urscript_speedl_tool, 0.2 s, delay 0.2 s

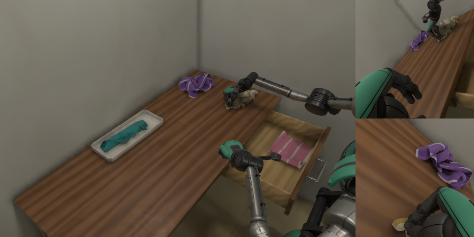R 252 913 1256, 1 100 -1, -73 1 69, 0, tips 13 42 125, 22 45 124, 6 51 125, -10 43 56, -22 42 51. L 175 781 725, -7 95 30, 16 31 -94, 26, tips 15 -26 125, 24 -67 125, 6 -67 125, -10 -40 66, -21 -39 60. Base. Camera 1708, -2 62 78, 100 4 0

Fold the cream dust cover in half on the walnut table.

speedl(in_tool([0.026, -0.012, -0.065, 0.00, 0.00, 0.00]), a=5) # right
rq_move(255) # right
set_thumb([0.000, 0.000, 0.000]) # right
set_index([0.000, 0.000, 0.000]) # right
set_middle([0.000, 0.000, 0.000]) # right
set_ring([0.000, 0.000, 0.000]) # right
set_little([0.000, 0.000, 0.000]) # right
speedl(in_tool([0.000, 0.000, 0.000, 0.00, 0.00, 0.00]), a=5) # left
rq_move(187) # left
set_thumb([0.000, 0.000, 0.000]) # left
set_index([0.000, 0.000, 0.000]) # left
set_middle([0.000, 0.000, 0.000]) # left
set_ring([0.000, 0.000, 0.000]) # left
set_little([0.000, 0.000, 0.000]) # left
set_base([0.000, 0.000, 0.00])
